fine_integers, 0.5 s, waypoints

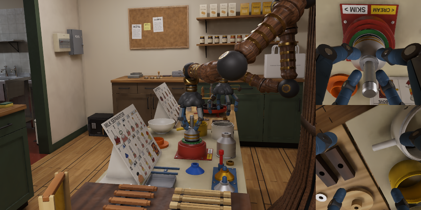R 399 -350 920, -1 0 -100, 93 36 -1, 148, tips 0 -84 179, 84 0 179, 0 84 179, -83 0 179. L 552 103 931, 0 0 -100, -72 69 0, 45, tips 0 33 179, 33 0 179, 0 -32 178, -32 1 178. Base. Camera 382 1612 1337, 22 -96 -19, -98 -22 -3
39948,-34989,92015,-17782,-25836,90,14830,0,-8406,17909,8401,7,17886,20,8384,17922,-8323,23,17888,55221,10256,93132,-12314,28900,38,4496,0,3271,17892,3276,35,17904,43,-3186,17843,-3195,56,17831,0,0,0

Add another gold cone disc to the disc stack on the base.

39941,-34971,92023,-17778,-25831,75,14894,0,-8438,17906,8410,7,17878,20,8419,17920,-8359,28,17886,55241,10201,98597,-12316,28903,34,4566,0,3302,17889,3295,22,17901,43,-3205,17840,-3295,-44,17930,9,13,4
